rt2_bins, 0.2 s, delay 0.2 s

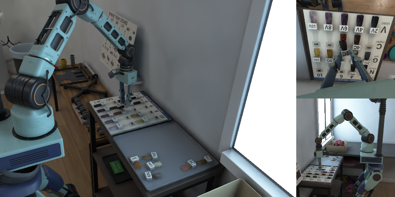R 492 232 67, -1 0 -100, -31 95 0, 31. Base. Camera -31 -864 760, 45 75 -48, 87 -49 5

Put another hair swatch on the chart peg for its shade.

0 124 152 126 128 129 107 255 128 128 128
